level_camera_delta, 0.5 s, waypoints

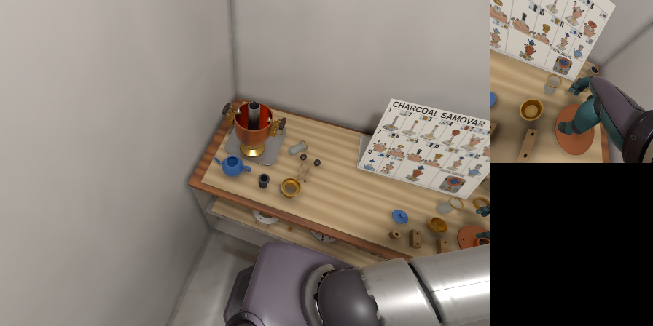R 769 731 208, -11 99 6, 54 0 84, 72, tips 15 3 124, 24 90 125, 6 91 125, -10 40 66, -21 39 60. Base. Camera 858, 0 86 51, 100 0 0

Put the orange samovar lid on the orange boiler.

R572564450502516502500t500500500i500500500m500500500r500500499l500500500 B500499500
